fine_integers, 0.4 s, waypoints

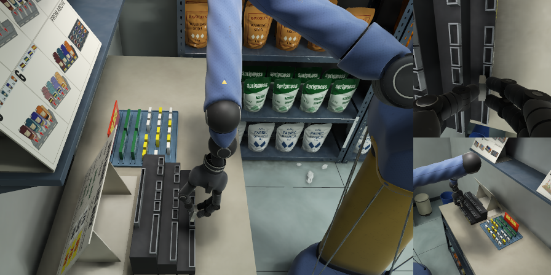R 354 -697 124, 18 -19 -96, -30 92 -24, 8, tips 0 -15 176, 15 15 178, -15 15 178. Base. Camera 947 -506 1037, -69 -20 -70, -32 95 5
35389,-69694,12351,-4934,29340,-3346,769,0,-1538,17631,1517,1472,17801,-1517,1490,17801,0,0,0

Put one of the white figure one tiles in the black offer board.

34856,-69922,10424,-4948,29421,-3230,0,0,-808,17302,1517,986,17647,-1517,977,17622,-3,5,-3
